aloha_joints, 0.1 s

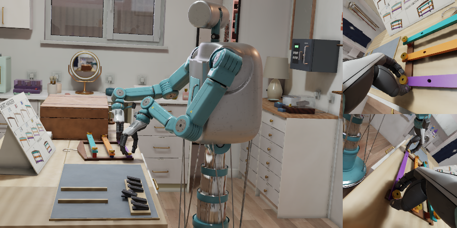R joints 30 48 -34 82 90 -75 -77, 422 -297 37, 0 0 -100, 7 100 0, 34, tips 15 22 124, 24 71 125, 6 71 125. L joints 28 -1 -61 93 -18 -111 92, 396 20 39, 0 0 -100, -76 -64 0, 33, tips 16 -23 124, 24 -71 125, 7 -71 125. Torso joints 410. Base. Camera 559 2048 530, -16 -97 -15, -99 16 5
[0.483, -0.026, -1.056, 1.631, -0.313, -1.946, 1.598, 0.35, 0.016, -0.023, 0.124, 0.024, -0.071, 0.125, 0.007, -0.071, 0.125, 0.524, 0.842, -0.594, 1.438, 1.565, -1.300, -1.341, 0.35, 0.015, 0.022, 0.124, 0.024, 0.071, 0.125, 0.006, 0.071, 0.125, 0.410, 0.000, 0.000, 0.000]

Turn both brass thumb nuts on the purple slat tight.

[0.483, -0.025, -1.056, 1.631, -0.312, -1.945, 1.596, 0.19, 0.016, -0.031, 0.124, 0.024, -0.062, 0.125, 0.007, -0.064, 0.125, 0.524, 0.843, -0.594, 1.439, 1.564, -1.299, -1.339, 0.19, 0.015, 0.031, 0.124, 0.024, 0.063, 0.125, 0.006, 0.063, 0.125, 0.410, 0.000, 0.000, 0.000]
